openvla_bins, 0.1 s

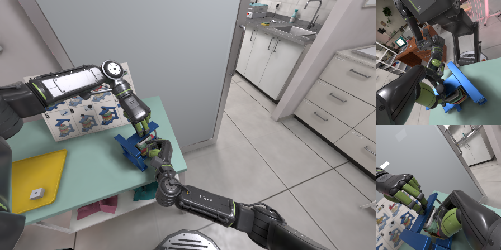R -154 67 575, -80 -28 54, 58 -59 56, 0, tips 21 44 81, 19 39 120, 6 44 74, -10 40 66, -22 39 60. L -187 21 561, 1 69 73, -72 -50 48, 19, tips 17 -30 124, 25 -65 125, 5 -63 124, -10 -43 56, -22 -42 51. Base. Camera 566, 0 -69 -73

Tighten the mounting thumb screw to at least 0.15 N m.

128 128 128 128 128 128 0 128 128 128 129 128 127 128 128 128 128 128 128 128 128 128 128 127 127 128 123 124 12 130 134 130 129 123 129 128 125 130 128 128 128 128 128 128 128 128 128
